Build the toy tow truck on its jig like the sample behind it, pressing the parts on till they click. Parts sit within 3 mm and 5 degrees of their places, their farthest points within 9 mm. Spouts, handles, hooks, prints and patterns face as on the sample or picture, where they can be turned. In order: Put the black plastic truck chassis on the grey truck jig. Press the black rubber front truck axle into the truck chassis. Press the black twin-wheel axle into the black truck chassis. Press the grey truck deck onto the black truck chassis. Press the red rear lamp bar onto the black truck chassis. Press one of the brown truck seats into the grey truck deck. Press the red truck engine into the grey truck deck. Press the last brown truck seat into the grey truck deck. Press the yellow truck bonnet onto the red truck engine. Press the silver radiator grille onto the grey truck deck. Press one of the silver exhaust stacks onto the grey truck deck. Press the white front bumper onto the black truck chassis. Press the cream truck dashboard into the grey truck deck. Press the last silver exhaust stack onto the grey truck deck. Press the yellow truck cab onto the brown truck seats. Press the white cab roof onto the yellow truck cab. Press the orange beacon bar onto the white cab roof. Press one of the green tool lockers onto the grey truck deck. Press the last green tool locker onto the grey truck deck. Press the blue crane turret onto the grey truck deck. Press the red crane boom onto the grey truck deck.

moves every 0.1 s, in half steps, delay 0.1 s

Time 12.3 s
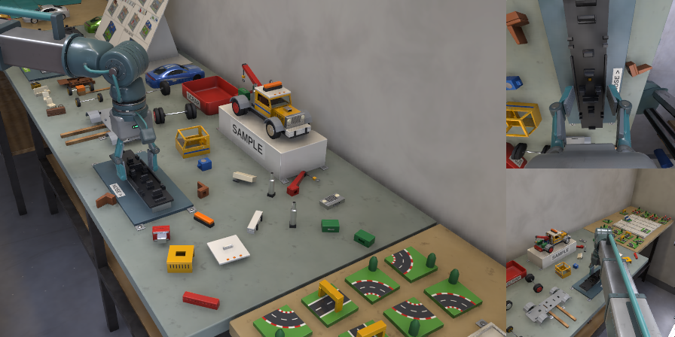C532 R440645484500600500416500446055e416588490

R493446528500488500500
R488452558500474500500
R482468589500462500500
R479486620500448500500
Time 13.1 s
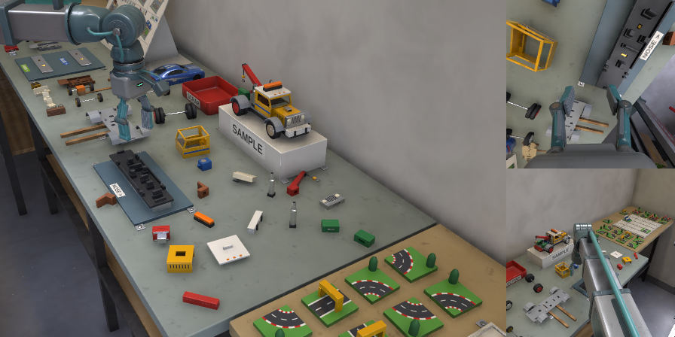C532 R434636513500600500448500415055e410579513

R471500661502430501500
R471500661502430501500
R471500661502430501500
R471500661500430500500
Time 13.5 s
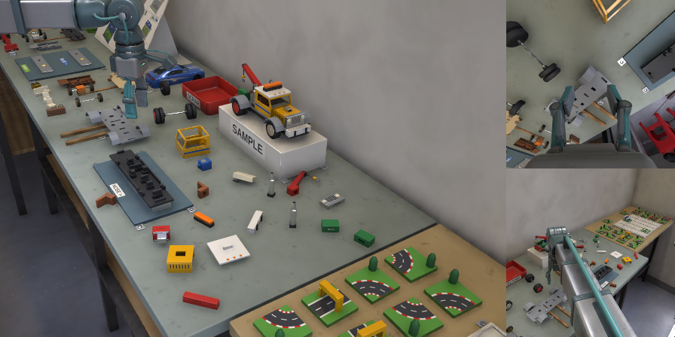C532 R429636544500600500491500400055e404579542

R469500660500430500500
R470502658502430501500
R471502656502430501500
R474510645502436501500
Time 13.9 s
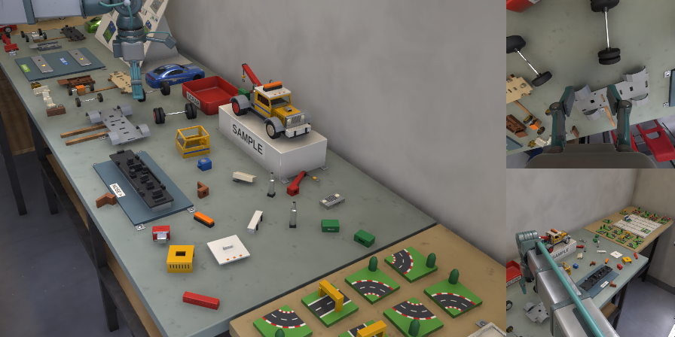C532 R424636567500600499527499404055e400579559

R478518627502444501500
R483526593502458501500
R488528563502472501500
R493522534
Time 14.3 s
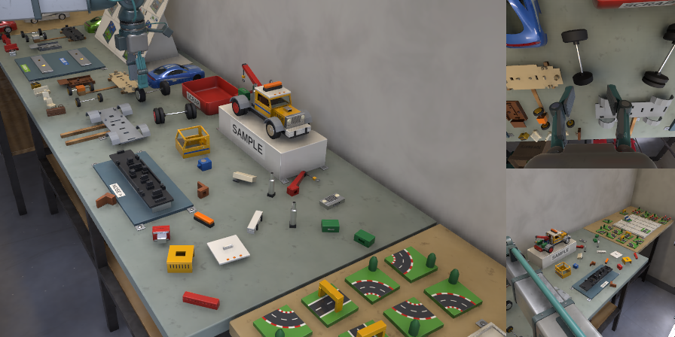C532 R421639587500600500555500417055e398581578

R497512516500494500500
hold
hold
hold
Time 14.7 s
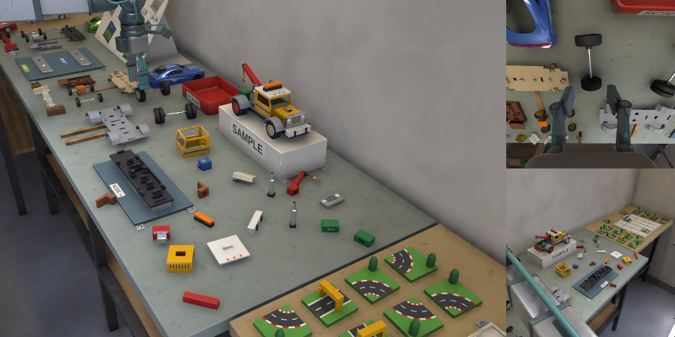C532 R420641590500600499559500419055e397584582

R501506498500498500500
R501514498500494500500
R501528498
R501538498
R501538498
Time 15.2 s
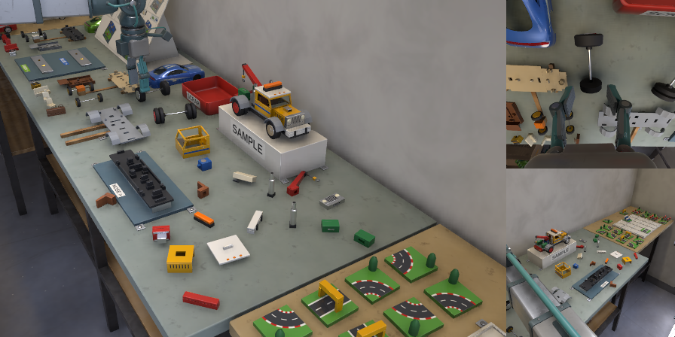C532 R420644590500600499561500421055e397585582

R500530500
R500518500
hold
hold
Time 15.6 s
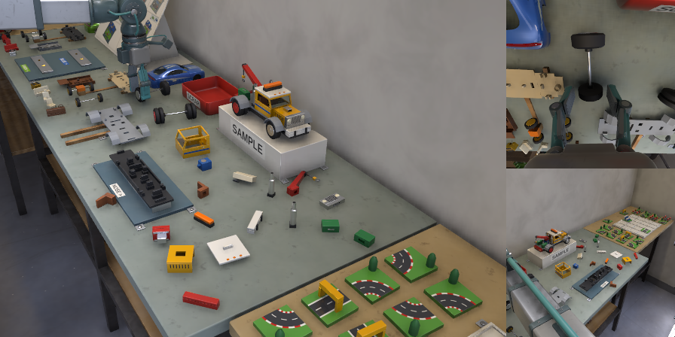C532 R420649590500600499561500421055e397590581

R500502500
R500502500500500500482
hold
hold
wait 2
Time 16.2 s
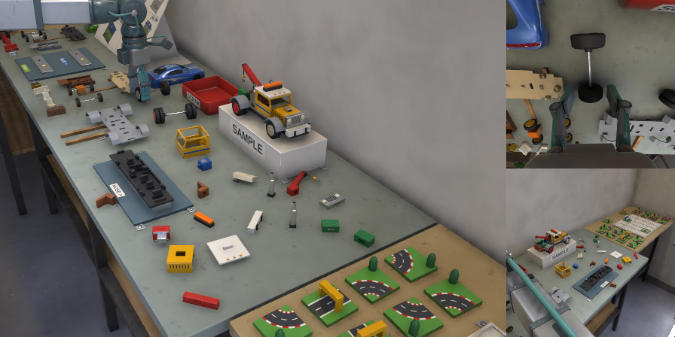C532 R420649590500600499561500421055e397590581

hold
hold
hold
hold
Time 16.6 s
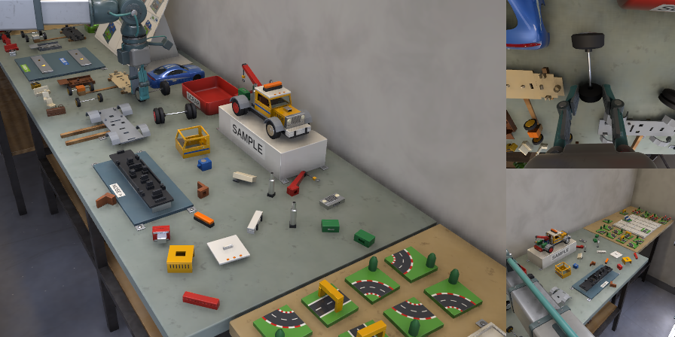C532 R420649590500600499561500421038e397590582

hold
R500488500
R500472496
R503442479
R506420459
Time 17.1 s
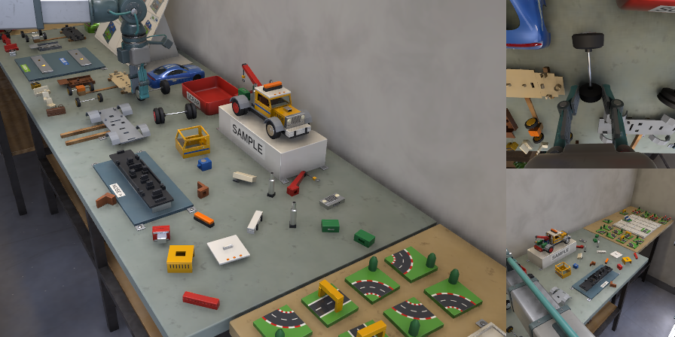C532 R420647590500600499561500421038e397589581

R513410425500502500500
R518418391
R523442363
R527466345500502500500
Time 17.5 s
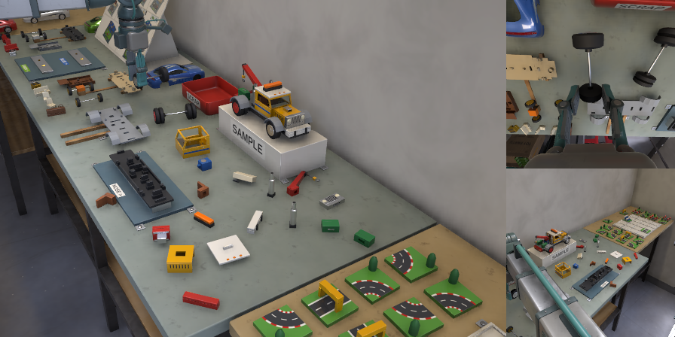C532 R422634579500600500560500420038e398578572

R528486338500504500500
R527494334
R527498334500504500500
R527500334
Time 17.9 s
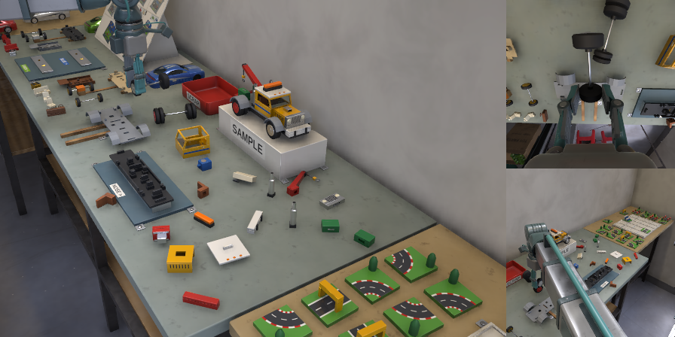C532 R427629553500600500559500419038e402574550

R527500334498504499500
R527500334
R527500334498504499500
R527500334
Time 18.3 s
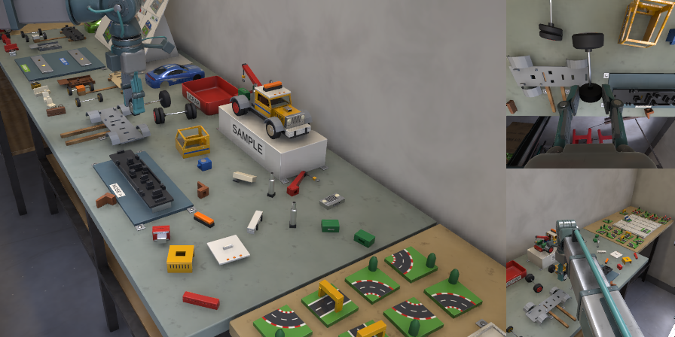C532 R431629525500600500557500418038e406574526

R529500335
R529500335498502499500
R527500334498504499500
R527504336
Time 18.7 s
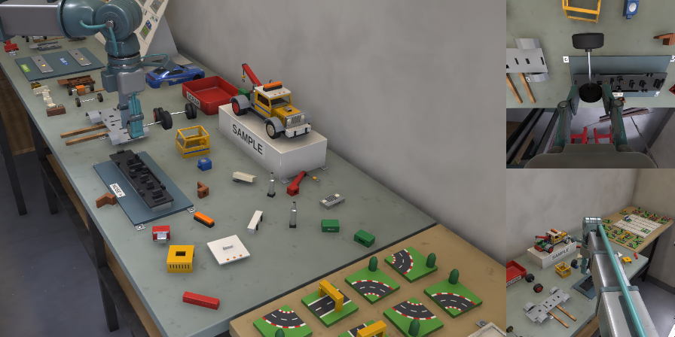C532 R436629497500600500556500417038e412574502

R525516348
R522532369500502500500
R517554404
R510570436498502499500
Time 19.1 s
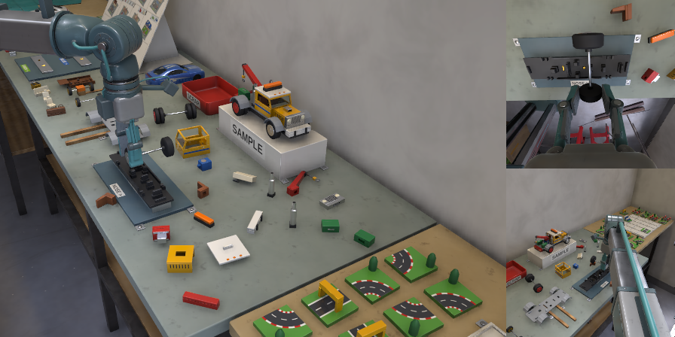C532 R440632471500600500555500416038e417576479

R505566467
R502550486
hold
hold
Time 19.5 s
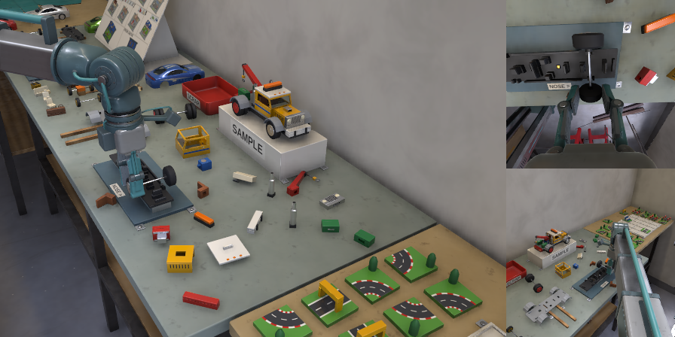C532 R442642463500600500554500416038e418585472

R500504500
hold
hold
hold
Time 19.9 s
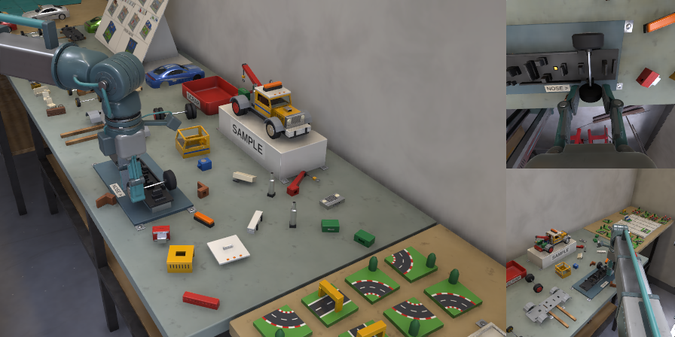C532 R442644463500600499554499416038e418586472

hold
R502506501501500498500
R502510501
R502512501
R500512500
R500512500
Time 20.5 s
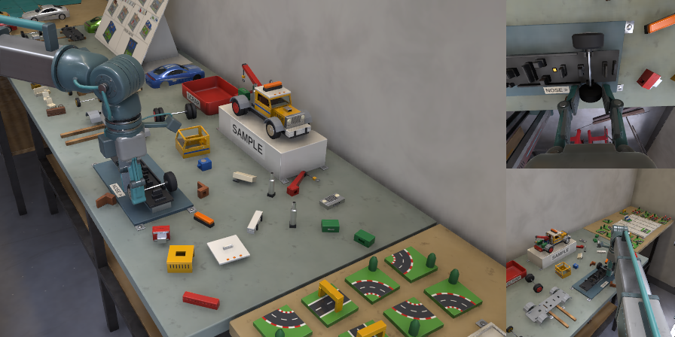C532 R442645463501600500554499416038e418587472

R500512500
hold
hold
hold
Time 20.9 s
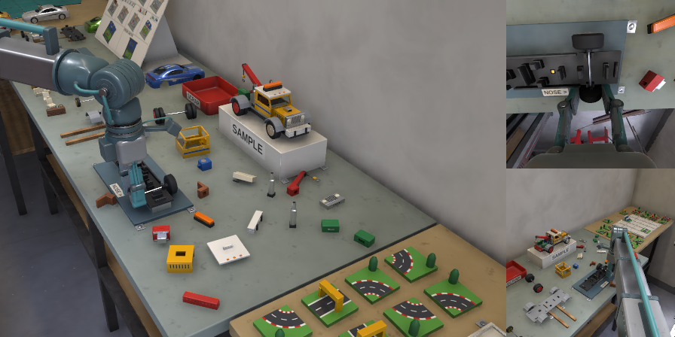C532 R442647463501600500554499416038e418589472

R500502500500500500508
hold
hold
hold
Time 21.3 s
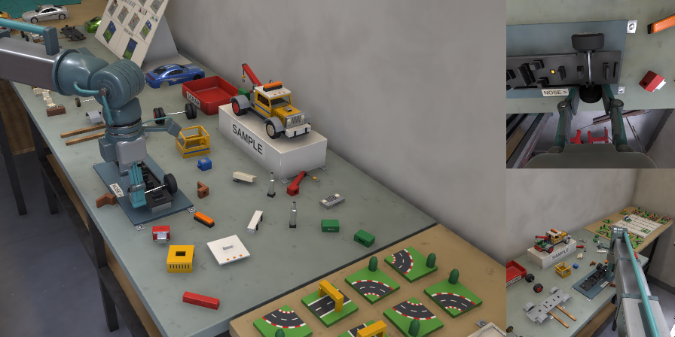C532 R442647463501600500554499416038e418589472

hold
hold
R500492500
R500480500
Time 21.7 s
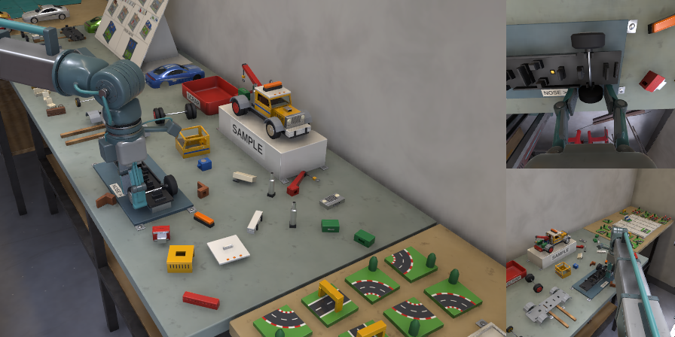C532 R442647463501600500554499416046e418589472

R501460503
R499440506
R499436522500502500509
R498446546
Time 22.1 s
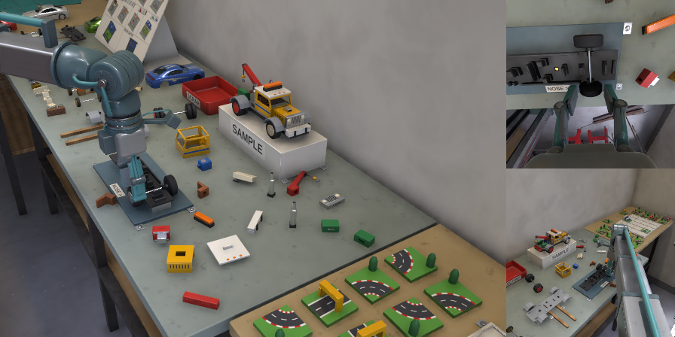C532 R442642463501600500554499416046e418584472

R497468582500506500500
R497486620500508500500
R495496648500510500500
R494500663501510503500
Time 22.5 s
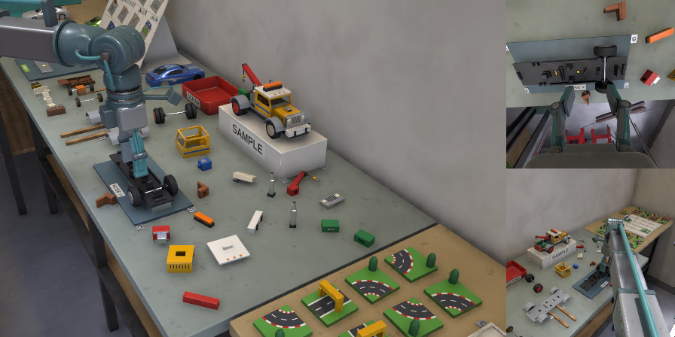C532 R442635475501600500552499414055e417578483

R493500669501510503500
R492500671502510501500
R492500673502510501500
R492500673500510500500
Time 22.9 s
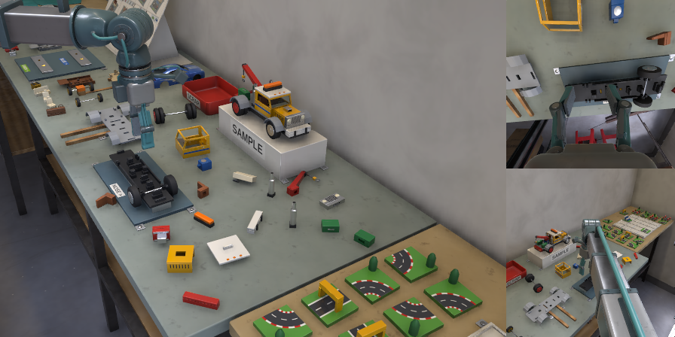C532 R441634502500600499547499412055e416578507

R493500674500510500500
R493500674502510501500
R493508665502510501500
R494522650502510501500
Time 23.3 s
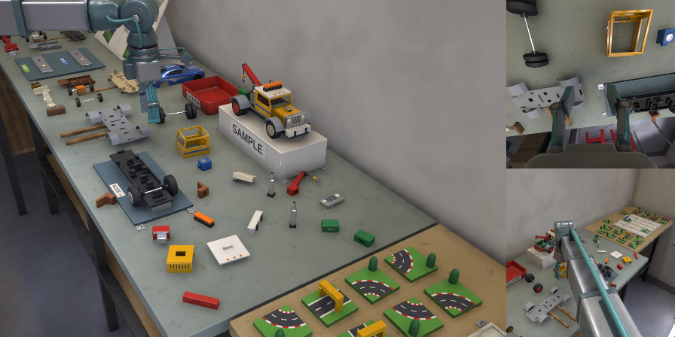C532 R439634532500600499541499409055e414578532

R495534624502508501500
R498536590
R499530555
R499518526500502500500
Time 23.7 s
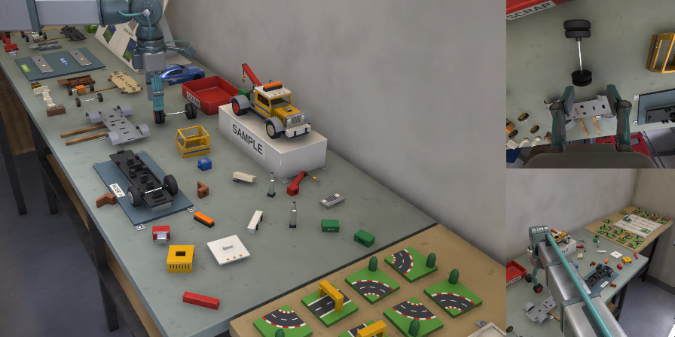C532 R438639554500600499537500407055e414582551

R499508511
hold
hold
hold
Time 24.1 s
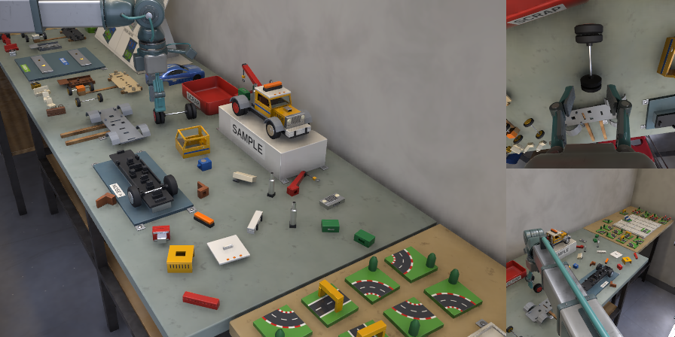C532 R438641557500600499536500407055e414584554

R501506498502500501500
R502514496
R502528496
R501538498
R500536500
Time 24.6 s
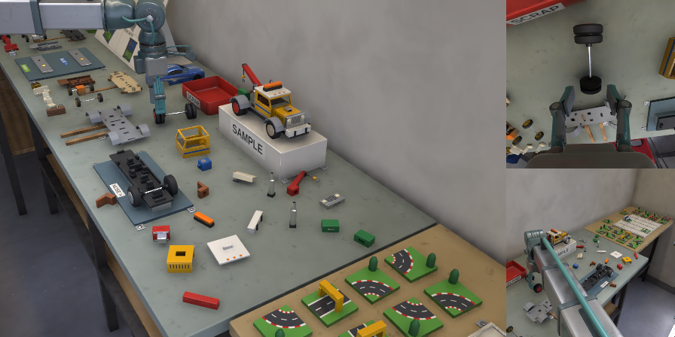C532 R439643557499600500536500407055e414586553

R500530500500500500483
R500518500
hold
R500504500
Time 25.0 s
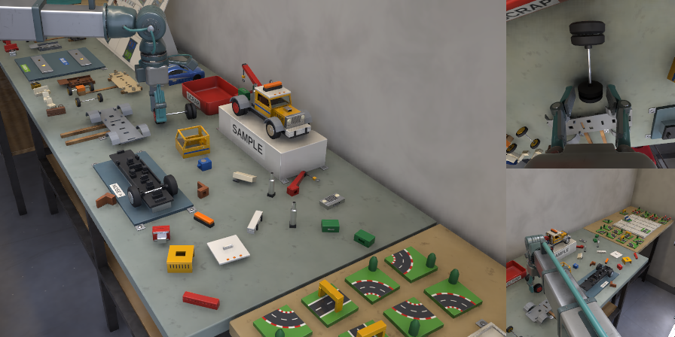C532 R439648557499600500536500407050e414590553

hold
hold
R500502500500500500496
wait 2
R500490500
R500474496
R496450480500498500500
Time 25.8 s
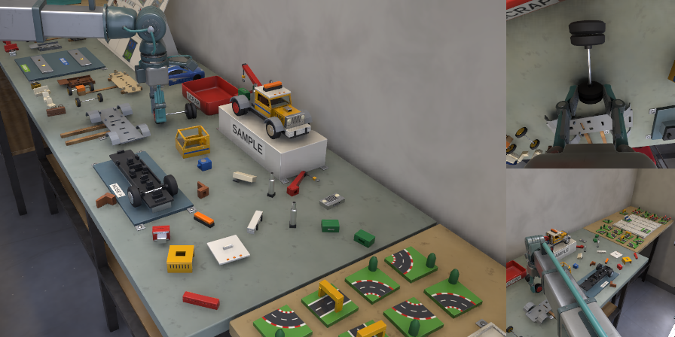C532 R439648557499600500536500407041e414590553

R488432459500496500500
R480436424500492500500
R472452394500490500500
R468474366500488500500
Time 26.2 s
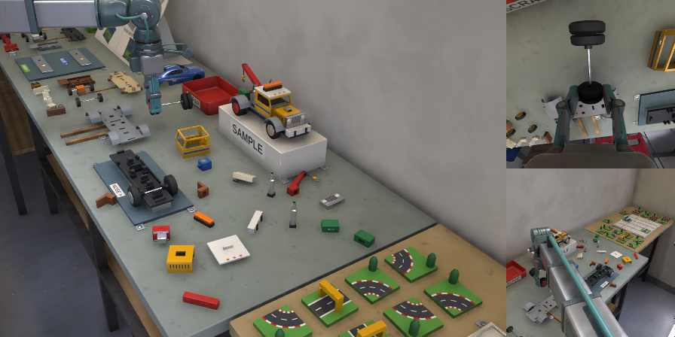C532 R437638549499600500539500408041e413582548

R463488348500488500500
R460496340498486499500
R460498337498486499500
R460500340498486499500
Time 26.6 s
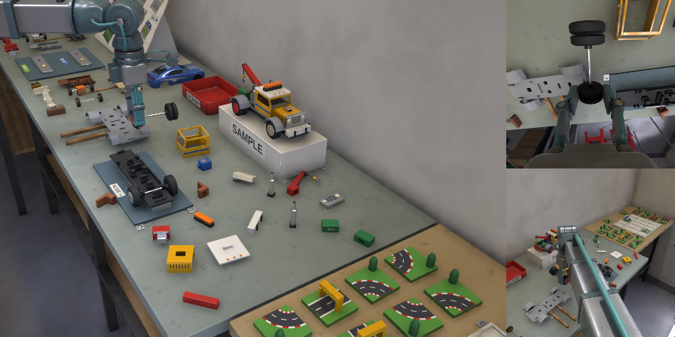C532 R431636524499600500545501411041e407579528

R462500345500486500500
R466500365500488500500
R473500388498490499500
R482500425
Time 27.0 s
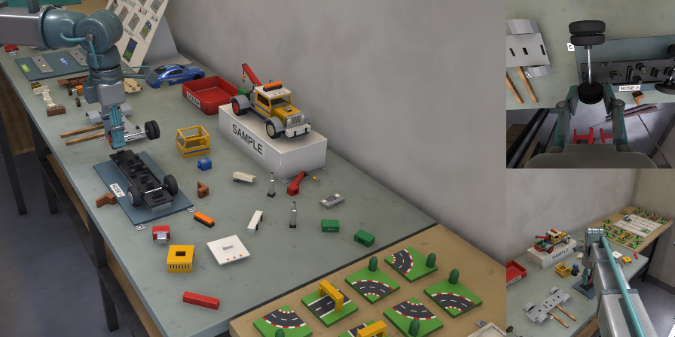C532 R424636497500600501553501415041e400579502

R490504456
R496520480
R499534493
R501540498
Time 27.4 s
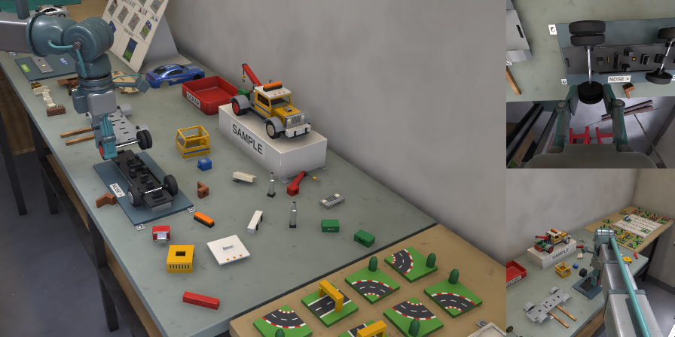C532 R423638491500600500554500416041e398580498

R500536500
R500524500
hold
hold
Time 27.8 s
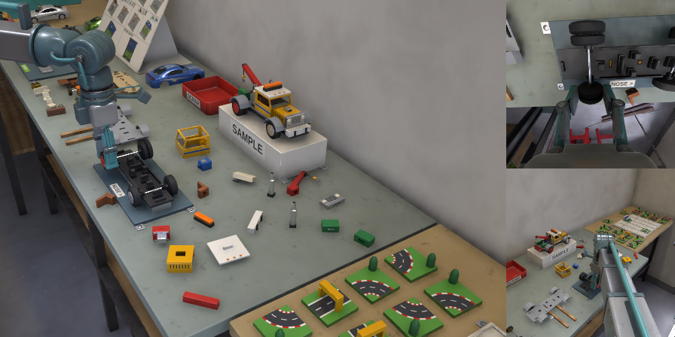C532 R423643491500600500554500416041e398585497

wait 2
R499502502
R500506500502498501500
R502510501
R502512501
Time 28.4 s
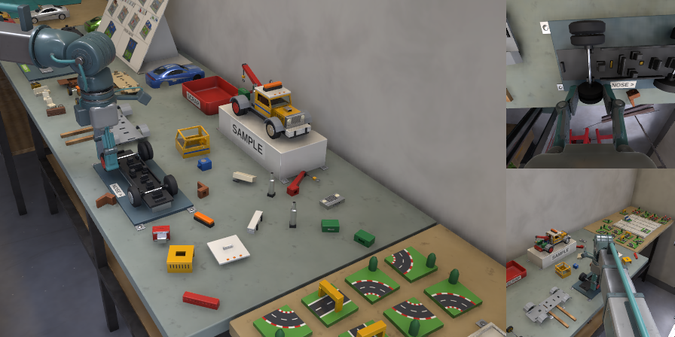C532 R423644491500600500554500416041e398586497

R500514500
R500512500
R500510500
R500506500
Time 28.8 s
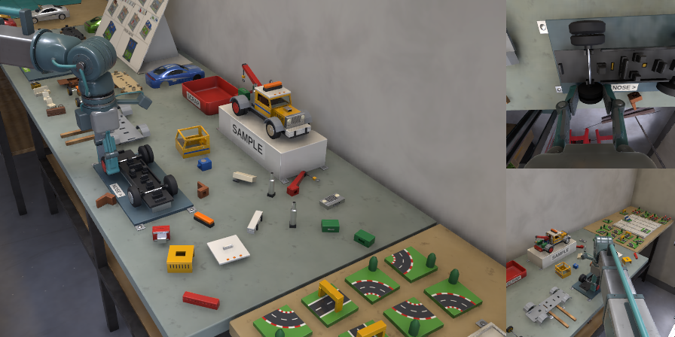C532 R423646491500600500554500416041e399588497

hold
hold
R500502500500500500510
R500502500500500500505
hold
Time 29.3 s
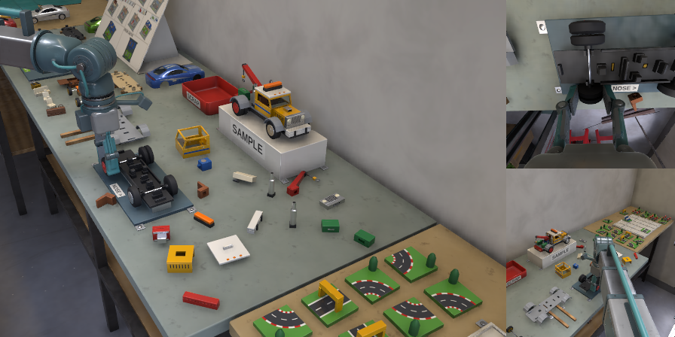C532 R423646491500600500554500416041e399588497

hold
R500494500
R500482500
R499460506500504500500
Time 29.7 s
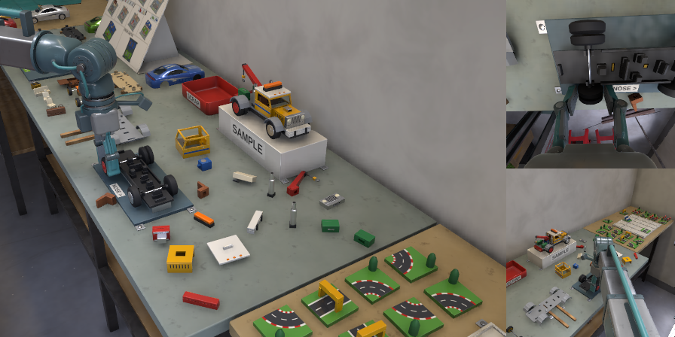C532 R423647491500600500554500416046e399588497

R496438518500514500500
R493430539500530500526
R489436566500550500500
R485456592499572502500
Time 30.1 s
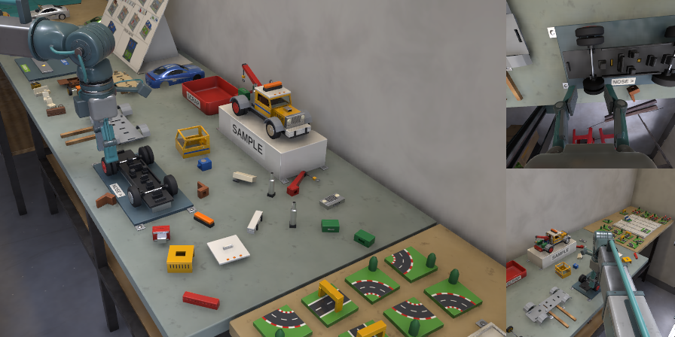C532 R422638494500600500548500412046e398581499

R482476618499590502500
R481492630500602500500
R479500638500608500500
R479508638500610500500
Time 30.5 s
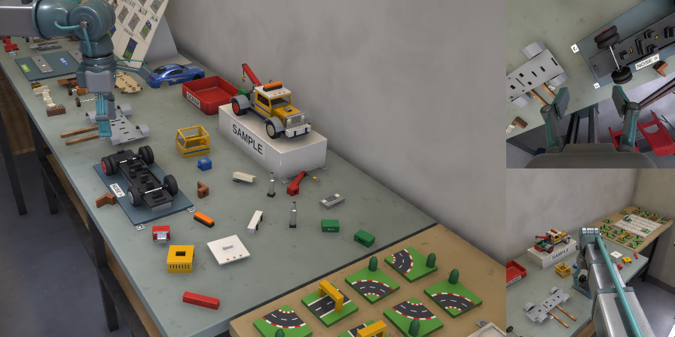C532 R420632511500600500504500400072e395576514

R478520640500612500500
R480538632500606500500
R480558621500596500500
R483562596500578500500
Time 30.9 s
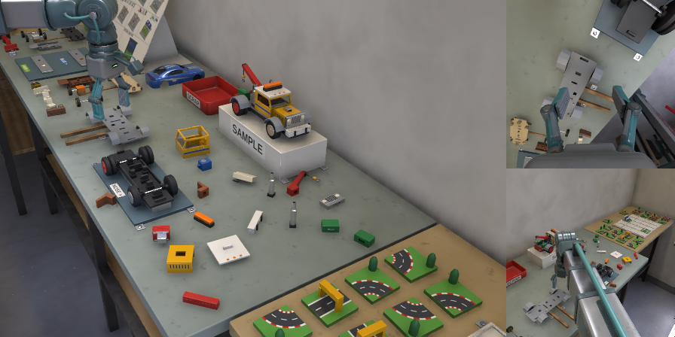C532 R416635534500600499444499417072e391579534

R489554570501556498500
R494536541501536498500
R497518521
hold
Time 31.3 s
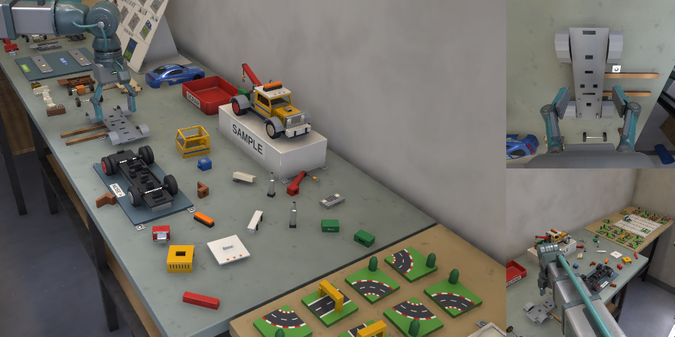C532 R414644548500600499418499443072e389586546

R499502502
hold
hold
R500504500502500501500
R500510500
